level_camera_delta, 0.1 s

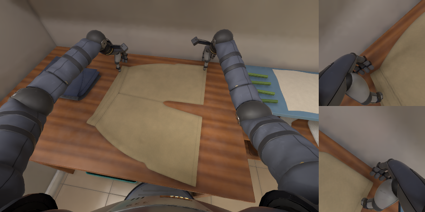R 246 494 627, 0 100 0, 15 0 99, 59, tips 15 10 124, 21 84 126, 4 84 125, -12 85 122, -28 87 109. L -200 494 614, 0 100 0, -25 0 -97, 59, tips 15 -10 125, 21 -84 125, 4 -84 125, -12 -85 122, -28 -87 109. Base. Camera 547, 0 82 57, 100 0 0

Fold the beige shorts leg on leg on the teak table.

R500510500500500500501t500500500i500500500m500499500r500500500l500500500 L502510499500500500499t500500500i500500500r500500500l500500500 B500500500
